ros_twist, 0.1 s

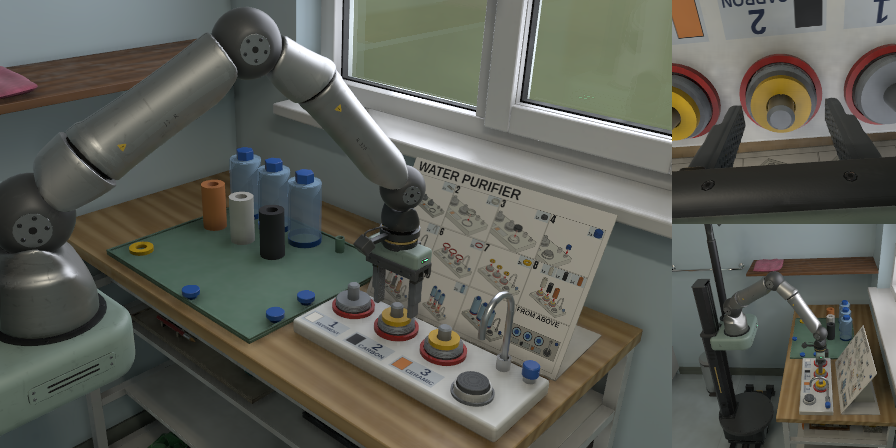R 563 -239 85, 0 0 -100, -2 100 0, 66. Base. Camera -341 -938 765, 66 62 -42, 69 -72 2

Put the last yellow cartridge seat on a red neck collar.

twist: {linear: {x: -0.075, y: 0.150, z: 0.117}, angular: {x: 0.00, y: 0.00, z: 0.17}}
gripper: {position: 0.066}
cmd_vel: {linear: {x: 0.000, y: 0.000}, angular: {z: 0.00}}
